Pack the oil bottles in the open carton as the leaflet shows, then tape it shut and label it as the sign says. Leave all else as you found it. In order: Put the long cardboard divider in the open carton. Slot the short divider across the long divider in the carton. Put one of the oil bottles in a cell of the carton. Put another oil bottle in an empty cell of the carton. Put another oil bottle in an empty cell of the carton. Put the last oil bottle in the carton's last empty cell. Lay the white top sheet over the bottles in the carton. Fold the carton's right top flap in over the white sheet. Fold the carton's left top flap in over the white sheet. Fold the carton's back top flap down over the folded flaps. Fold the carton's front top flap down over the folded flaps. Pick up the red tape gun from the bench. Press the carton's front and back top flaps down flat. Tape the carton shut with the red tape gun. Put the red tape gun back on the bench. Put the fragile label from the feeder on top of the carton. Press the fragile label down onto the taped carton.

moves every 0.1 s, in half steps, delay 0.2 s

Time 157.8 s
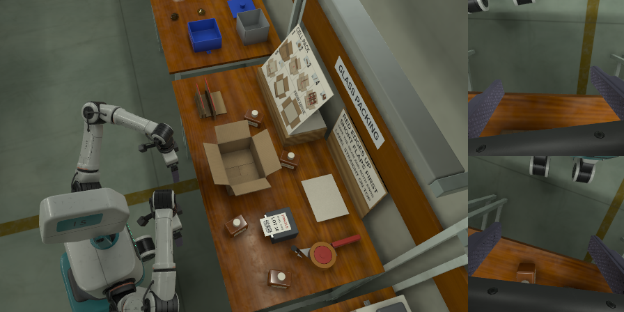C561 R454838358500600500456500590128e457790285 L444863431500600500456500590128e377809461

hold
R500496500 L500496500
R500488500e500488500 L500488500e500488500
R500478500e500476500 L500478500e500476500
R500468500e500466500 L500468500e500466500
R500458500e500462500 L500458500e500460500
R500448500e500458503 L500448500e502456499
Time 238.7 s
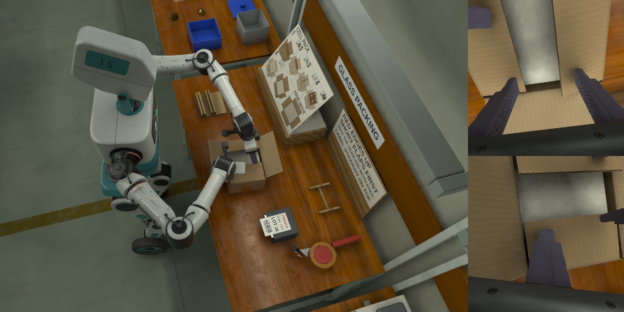C561 R513872433519591538598484490000e466801342 L533869451523597505483499599083e480794512

L501518494
L500508497
hold
hold
hold
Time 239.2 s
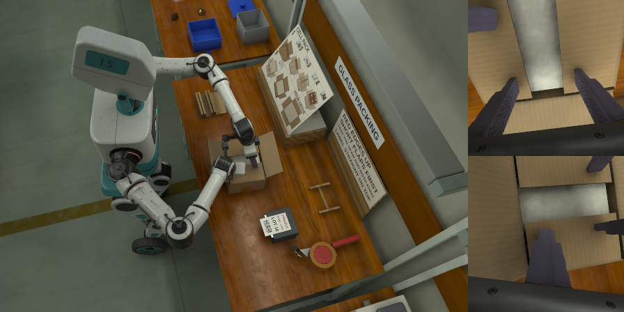C561 R512872433518591538598485489000e465801341 L533873450523597504483500599082e480796511

hold
R496464491501498502500
R487428482502496503500
R461426485506490505500
R433444488509484508500
R415460484512480513500e449502463
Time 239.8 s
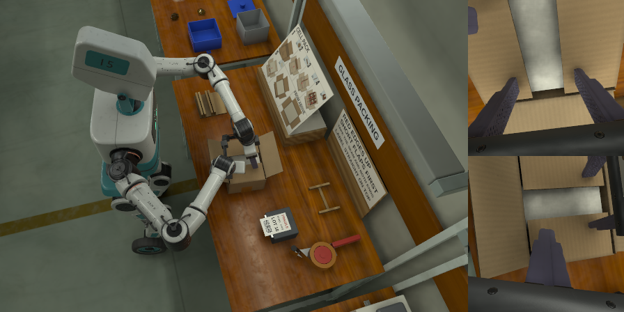C561 R506860430513590542599488494000e461799338 L534873450523597504483500599082e480796511

R404472480513480518500e444506462
R410488478510484520500
R426508481506486518500
R457542490504490515500
R486566495501496512500
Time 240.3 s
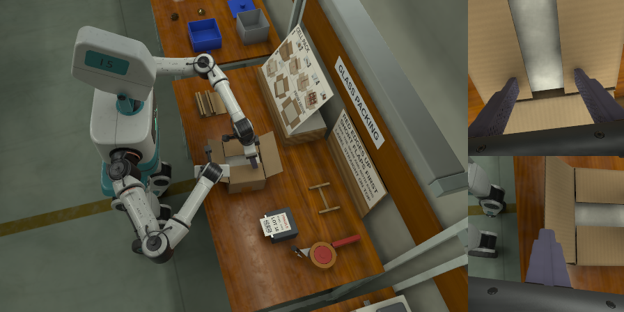C561 R485855425495586551600501508000e447802329 L534873450523597504483500599082e480796511

R510556500
R524532505
R538498507
R548476507
R563470510
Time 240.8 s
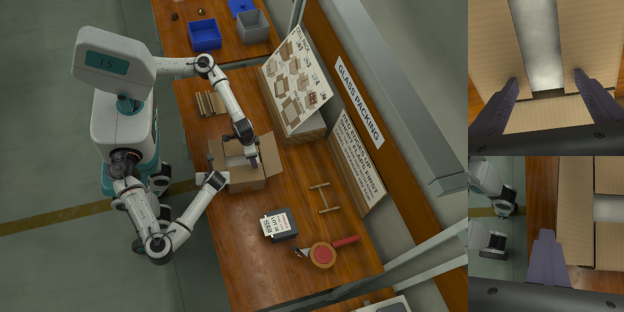C561 R487865426489585551599507511000e451805330 L533873449523597504483500599082e480796511

R570480512e538480527 L501506502
R571492511
R568496511499500498500
R566504510
R562512508
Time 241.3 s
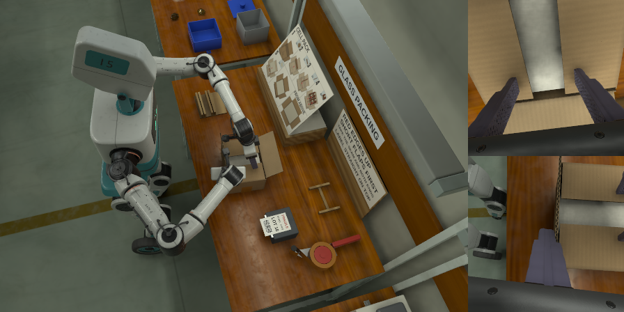C561 R503860428489585551599506511000e461802338 L533873449523597504483500599082e480796511

R556520508
R550524507
R542528506
R532532506
R525532503
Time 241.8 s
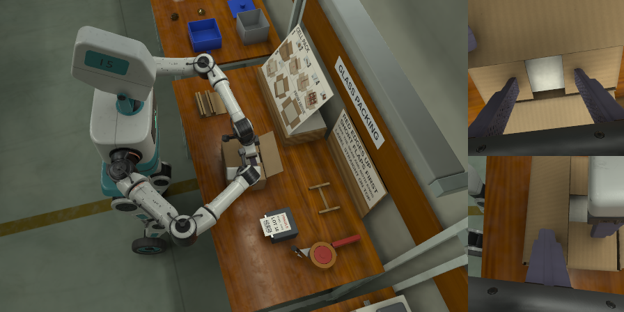C561 R517866431488585551599507511000e469804345 L533873449523597504483500599082e480796511

R520530503
R513520500
R506510501
hold
hold
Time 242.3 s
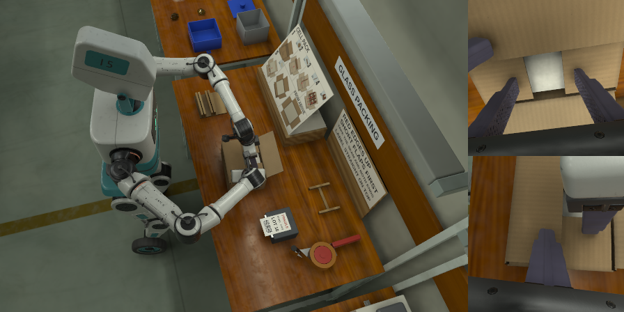C561 R520871431489585551599506511000e471807347 L533873449523597504483500599082e480796511

R502502499 L496460501
L490420500500500500497
L490412500497492502500
L492430503494482505500
L500452510490474507500
L508470517488468507500
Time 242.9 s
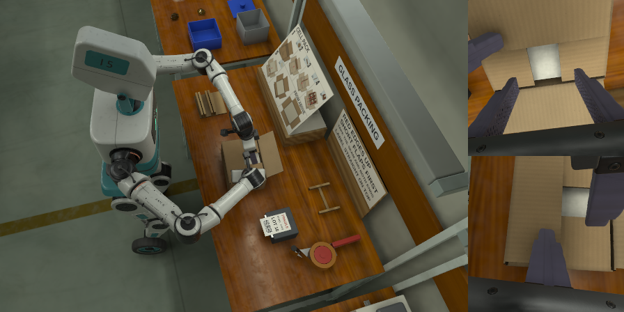C561 R520871431489585551599506511000e471807347 L531857450521598503477502597079e479788512

L513484523488464507500
L513490528489464508500e497494520
L515494529489464508500
L516496528489466508500
L517498530489466508500
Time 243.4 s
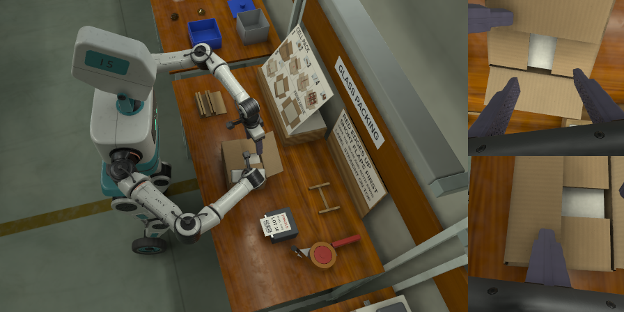C561 R520871431489585551599506511000e471807347 L534851456514599497446510584079e478786517

L517498530490464507500
L517498530490464507500
L517496530489464508500
L520496530490464507500
L520496530490464507500
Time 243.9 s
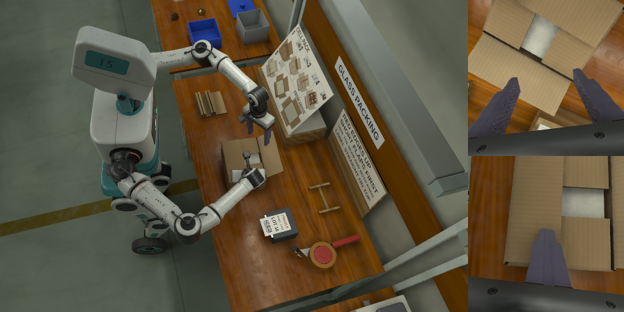C561 R520871431489585551599506511000e471807347 L538851463509599492423512562079e479788522

L519496528490464507500
L522496529492464509500
L522500526492464509500
L523506523490464507500
L523512523490464507500
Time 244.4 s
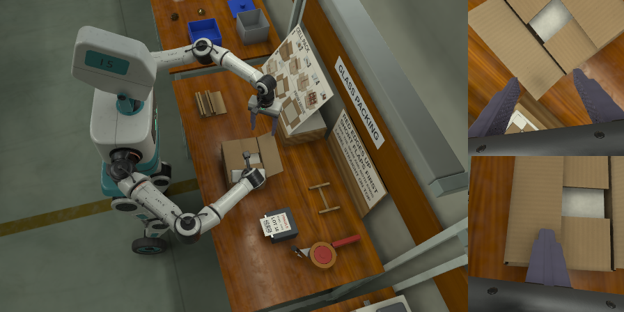C561 R520871431489585551599506511000e471807347 L544849472505599484404509527079e479790525

L520520520492464509500
L516530511492464509500
L510536500492466506500
L506546491494472505500
L500554487495480504500
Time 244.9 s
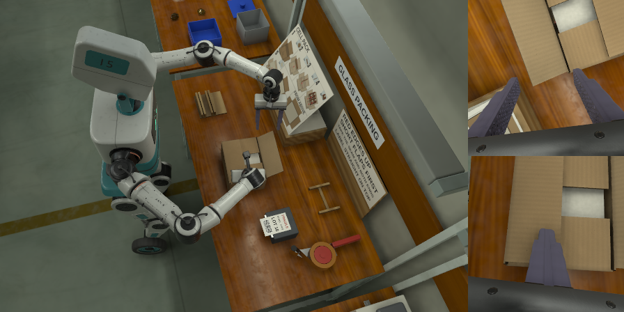C561 R520871431489585551599506511000e471807347 L549856476504597477400502492079e480795527

L492554483497490502500
L485544484
L469510486
L454476489500500500500
L439468489e485460539
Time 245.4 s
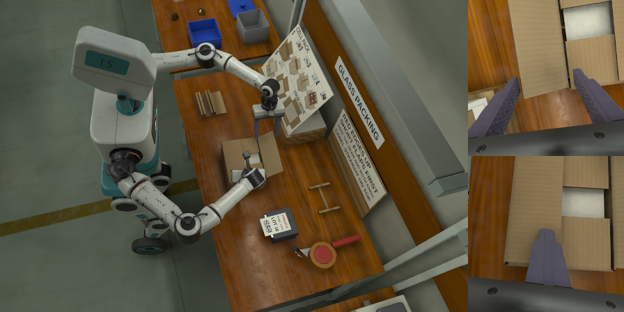C561 R520871431489585551599506511000e471807347 L546867472505597475402500482080e480799531

L433476488500500503481e483464538
L433486488500500503500e485478536
L436496488500500503461
L442516489
L453532491
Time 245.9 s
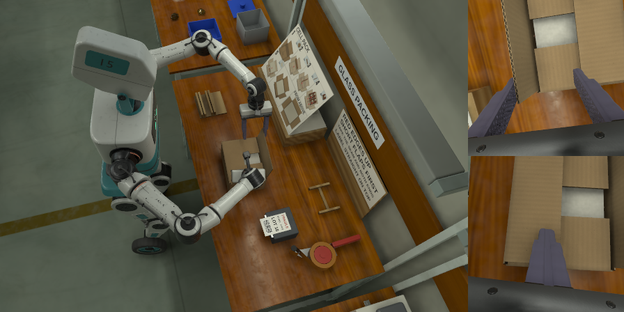C561 R520871431490585551599506511000e471807347 L529861469505597475402501482059e476791542

L464540492
L474544495
L482542496
L488538497
L493524498
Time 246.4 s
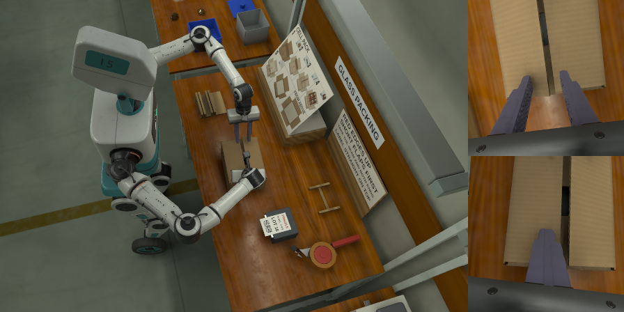C561 R520871431490585551599506511000e471807347 L521869467505597475402501482041e475794545

L497512500
hold
hold
R503462490 L498468507
R504424482e488466491 L497430512
R502412489 L499414516
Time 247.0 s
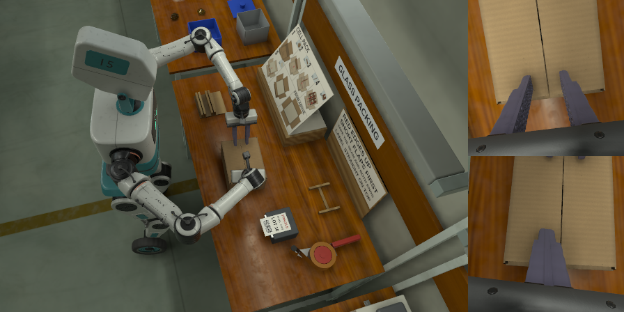C561 R520868430489586551599506510000e471806346 L519870467504597475402500482041e475794546

R500426497 L498424511
R500456500 L502454506
R500486500
R500500500 L502498499
hold
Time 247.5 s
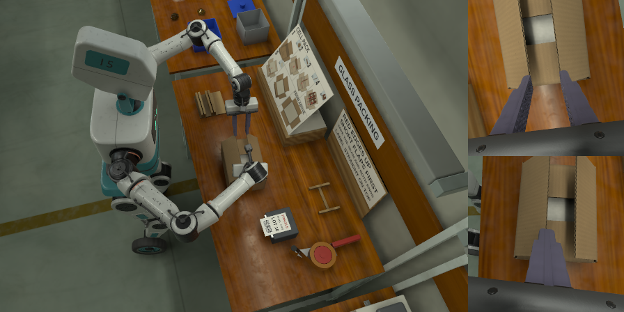C561 R520853428490586551599506510000e470799346 L519854470504597475402500482041e472787548

hold
hold
B504500502
B516500511
B532501522
R508504504 B545501531
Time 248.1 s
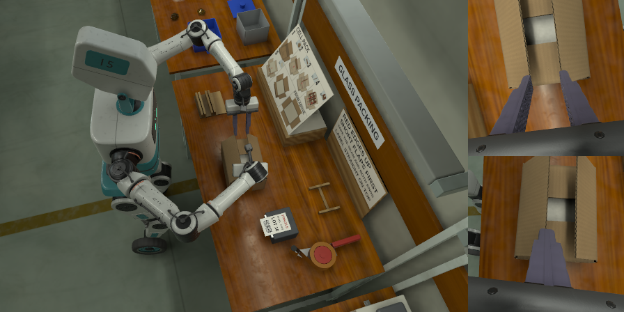C561 R521853429490586551599506511000e474799347 L520854470505597475402500481041e474787549

L506504505 B550501535
B547501534
B538501527
L496498498 B523501516
hold
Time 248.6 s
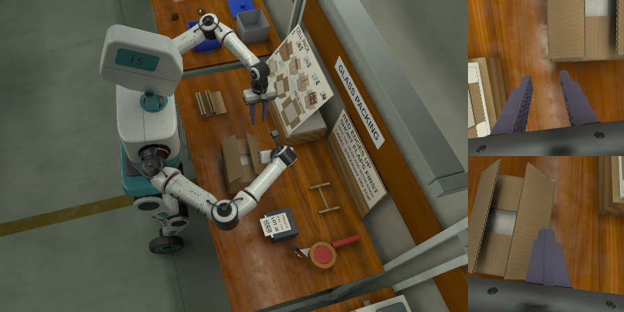C561 R549853447483586549597506523000e511799361 L542854488507597476405499470041e486787560

R495496496
hold
hold
hold
hold
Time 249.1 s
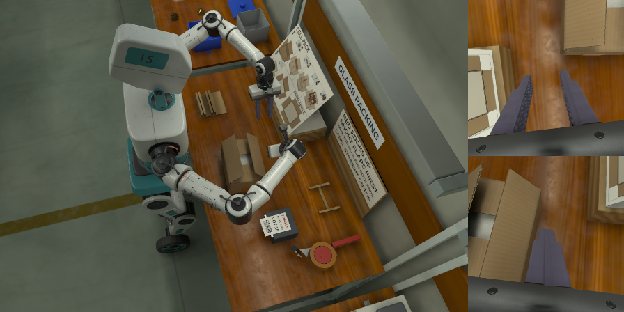C561 R551853450483586549597506524000e513799362 L544854491508597476405500468041e487787561

hold
R525510473502514499540
R550522447502528496540
R561526431502536496540
R563526427503538498540
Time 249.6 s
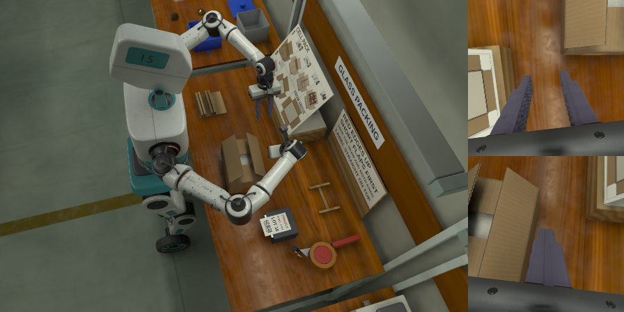C561 R556854446487585550598505517000e511801358 L545854491508597476405500468041e487787561

R563528427505538496540
R563528427504538495520
R563528427504536495500
R563528427502536496500e480508480
R562526426503538498500e482504483
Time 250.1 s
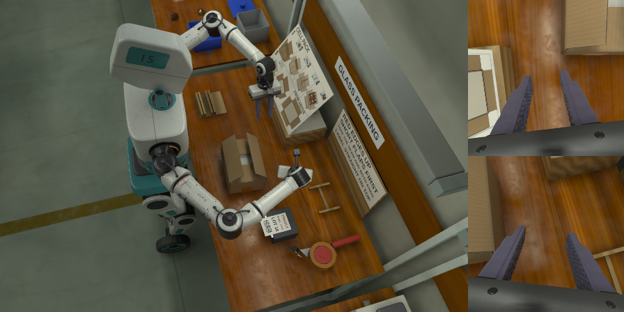C561 R573862427509584554598502482060e503806349 L545854491508597476405500468041e487787561

R562524426505538496500
R562526426505538494500
R563528424505538494500
R562526423505536494500
R563524424505536494500
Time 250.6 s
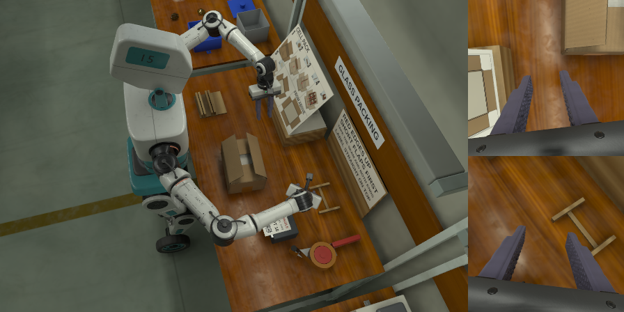C561 R592870404533580550584500445060e499809345 L545854491508597476405500468041e487787561

R563522424505538494500
R563522424504538492500
R565522423504536492500
R565520423506536491500
R566520422507536490500e515512516
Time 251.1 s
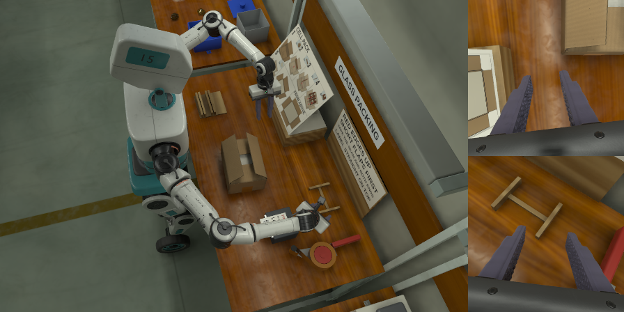C561 R608876385552576540563499422060e500813346 L545854491508597476405500468041e487787561

R565520423507536490500
R560516430504532489500
R550514440503528490500
R531508464502518493500
hold
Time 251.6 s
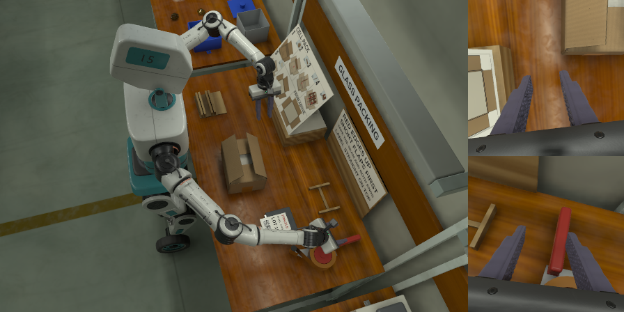C561 R625881364569568526535500406060e506818352 L545854491508597476405500468041e487787561

hold
hold
R506522501 L521480527501494504500
R510546503 L543458553503490508500
R509554506 L552446566504488509500
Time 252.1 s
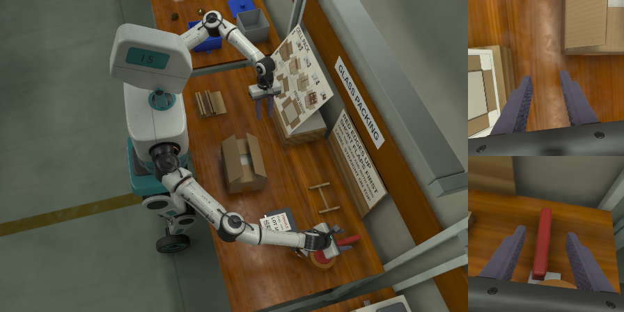C561 R628882361571566522530500405060e507820354 L545854492507597476405499468041e487787561

R508548504 L548442567503486508500
R507546502 L543446560502488503500
R507542502 L539458551502490499500
R504526502 L524478532502494499500
hold
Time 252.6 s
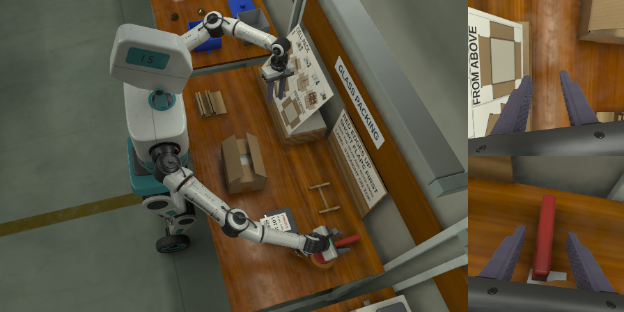C561 R630896362571567522530500405060e512829362 L558839509504598479410494457041e489784556

L500500500
R500500500500500500460
R500500500500500500460
R500500500500498500460
hold
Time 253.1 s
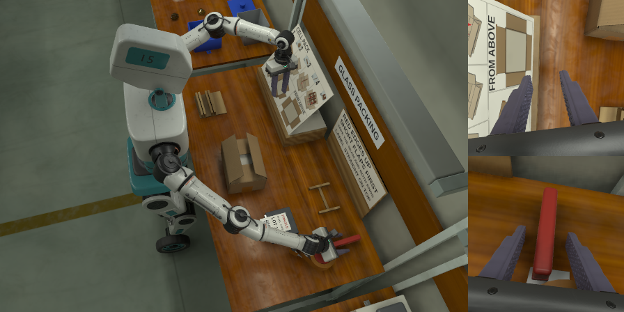C561 R630898362571566522530500405060e512830363 L560837512505598479411495456041e489784556

R500502500500500500460
R500500500500502500468
hold
hold
hold
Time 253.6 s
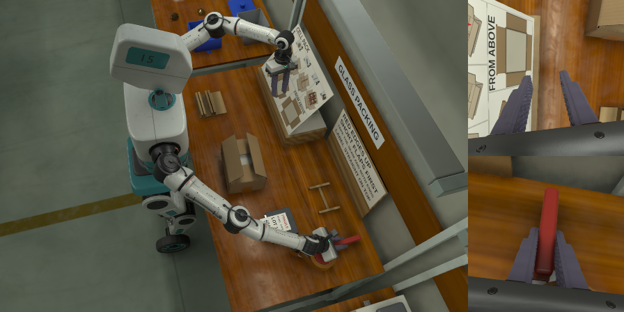C561 R630898362571566522530500405022e512830363 L560837512505598480411495455041e489784556

hold
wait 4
R500468500
R500434500
R498412497
R497410500
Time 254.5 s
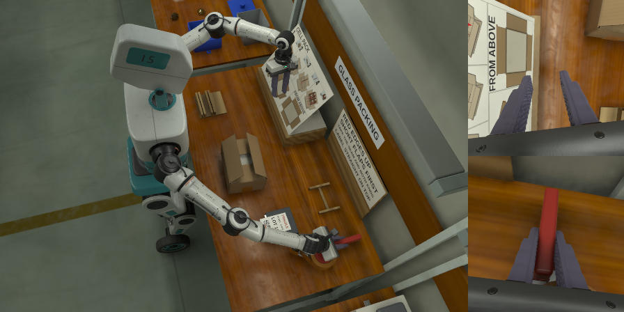C561 R630889362572566522530500405022e510826359 L560838511505598480411495455041e489784556

R497420500
R498434501
R500462500
R498486501
hold
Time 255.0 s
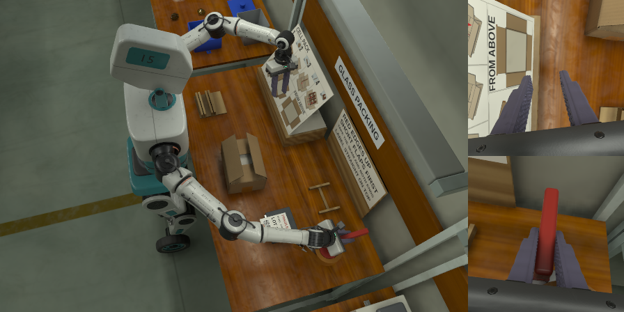C561 R630873362572566523530500405022e508815353 L560837512505598480411495455041e489784556

hold
R499498498498500504500 B498500499
B490500491
B476501477
R494494495 L495496496 B461501464
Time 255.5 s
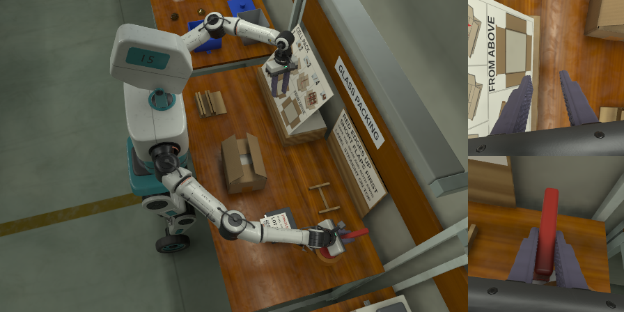C561 R628873360571567522529500404022e505815353 L559838510504598479410495456041e488784555

L494494495 B453501456
B454502457
B463502465
B478501480
hold
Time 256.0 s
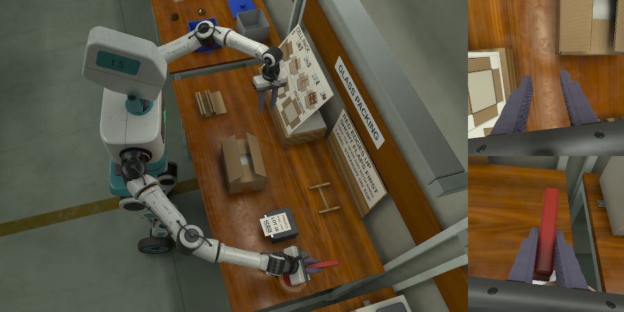C561 R585872326574566511514500401022e466815339 L541837485502598479404495471041e479784541

R506504505 L505504504
R505502504
hold
hold
hold
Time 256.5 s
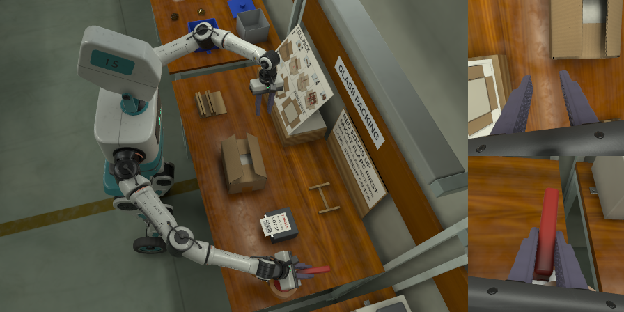C561 R586873327574567510514500401022e464815338 L541838485501598479404495471041e479784541

hold
hold
hold
R489484521499498488500
R477470545499494473500
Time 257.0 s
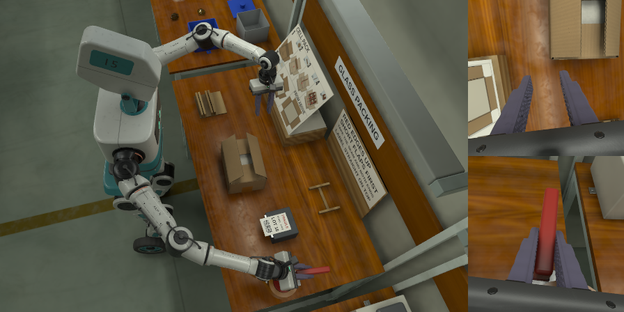C561 R585873326574567510514500401022e464815338 L541838485501598479404495471041e479784541

R466462558501492464500
R464460562501492464500
R464458565501492464500
R464454568501492464500
R462452572501492464500
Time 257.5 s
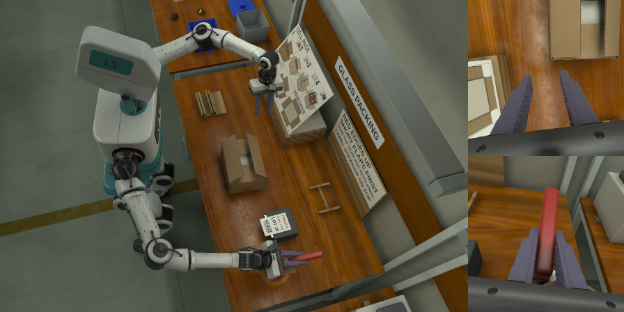C561 R577864341591540515518495402022e445814326 L541838485501598479404495471041e479784541

R460452573502494463500
R462454572502494463500
R461452575502494463500
R461448577502494463500
R458450577502494463500
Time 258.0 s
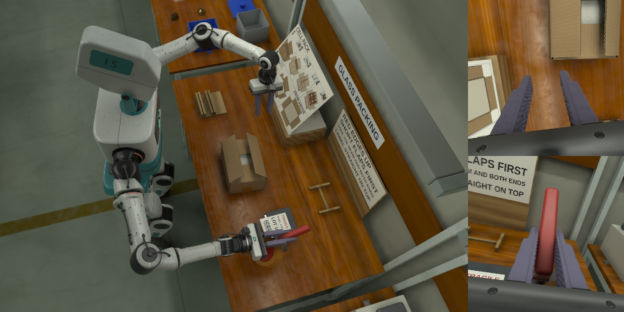C561 R566851361598505521522490403022e437814324 L541838485501598479404495471041e479784541

R455450579502494463500
R453452581504496462500
R452456579504496462500
R446462578504496462500
R444466578507496462500
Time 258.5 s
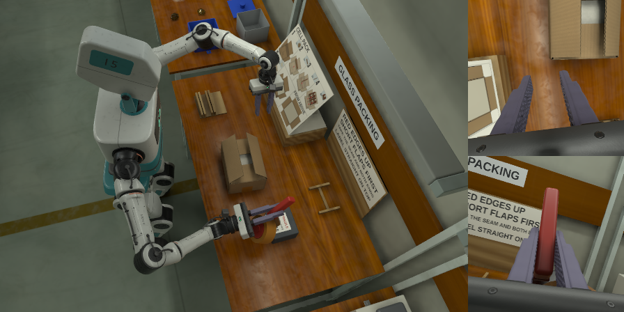C561 R554839383592470525521486403022e442819326 L541838485501598479404495471041e479784541

R444470578507496462500
R444472578507498462500
R444476575507498462500
R450480570508498464500
R463486561507498470500
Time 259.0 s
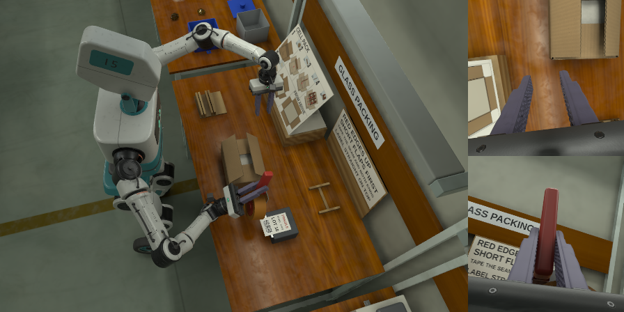C561 R538831404575438524518485403022e455831335 L541838485501598479404495471041e479784541

R481492537504498482500
hold
hold
hold
hold
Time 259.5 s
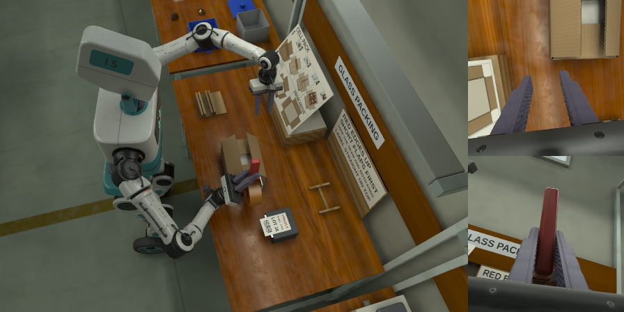C561 R533830413564427522517487402022e461837342 L541838485501598479404495471041e479784541

hold
R501498502
hold
R503496500
hold
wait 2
